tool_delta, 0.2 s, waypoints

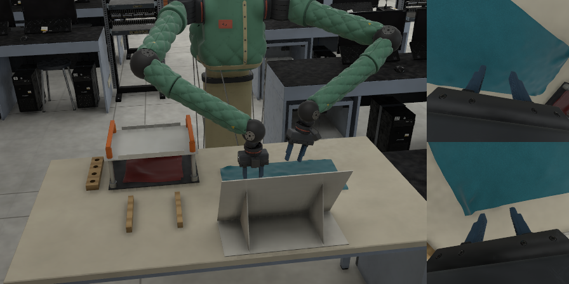R 130 957 1532, 1 100 0, 99 -1 13, 49. L 310 951 1682, -26 96 -12, -92 -28 -28, 49. Base. Camera 1029, -1 46 89, 100 2 0

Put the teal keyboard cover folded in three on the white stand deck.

R500517500500500501500 L461539509511497507500 B500500500
